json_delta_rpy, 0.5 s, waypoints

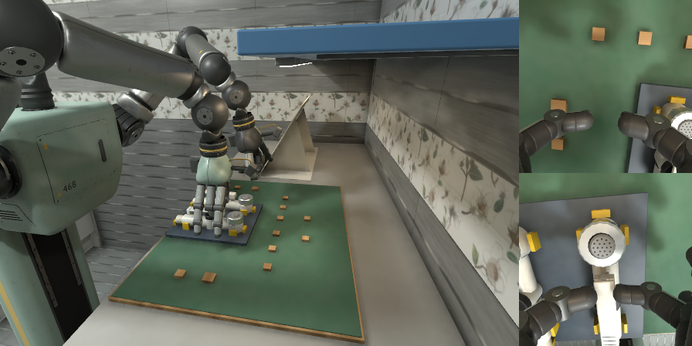R 468 13 68, 1 1 -100, -1 -100 -1, 12, tips 0 -16 128, 23 78 145, 0 14 130, -23 78 145. L 523 197 91, 21 7 -97, 1 -100 -7, 20, tips 0 20 129, 23 -98 133, 0 -18 130, -23 -102 129. Base. Camera 684 -533 397, -20 91 -37, 98 20 -2

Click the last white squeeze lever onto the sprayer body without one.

{"right": {"position": {"x": -0.2, "y": -1.0, "z": -13.4}, "rotation": {"roll": -0.3, "pitch": 0.4, "yaw": 0.0}, "grip": 0.00, "thumb": {"thumb_x": 0.0, "thumb_y": 9.2, "thumb_z": -4.6}, "index": {"index_x": 0.0, "index_y": -0.1, "index_z": 0.1}, "middle": {"middle_x": 0.0, "middle_y": -15.2, "middle_z": -7.5}, "ring": {"ring_x": 0.0, "ring_y": -0.1, "ring_z": 0.1}}, "left": {"position": {"x": 0.7, "y": 0.1, "z": -0.5}, "rotation": {"roll": 0.0, "pitch": 0.1, "yaw": 0.0}, "thumb": {"thumb_x": 0.0, "thumb_y": -0.5, "thumb_z": 0.1}, "index": {"index_x": 0.0, "index_y": -3.4, "index_z": -3.4}, "middle": {"middle_x": 0.0, "middle_y": 0.7, "middle_z": 0.1}, "ring": {"ring_x": 0.0, "ring_y": 0.5, "ring_z": 0.4}}, "base": {"forward": 0.1, "left": 0.1, "turn_left": 0.0}}
